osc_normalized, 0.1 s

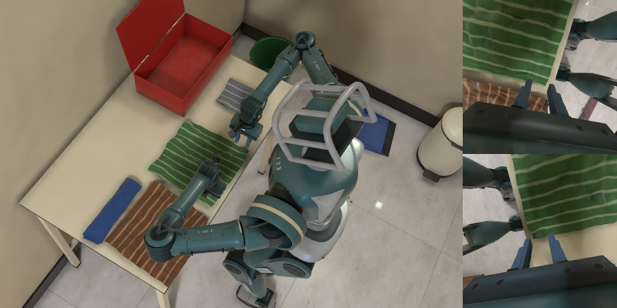R 316 -134 84, 0 11 -99, 100 2 0, 33. L 316 107 82, 1 -11 -99, -100 0 -1, 32. Base. Camera -18 763 1758, 18 -44 -88, -86 -50 7

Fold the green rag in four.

[0.000, 0.000, 0.000, 0.000, 0.000, 0.000, 0.41, 0.000, 0.000, 0.000, 0.000, 0.000, 0.000, 0.42, 0.000, 0.009, 0.000]
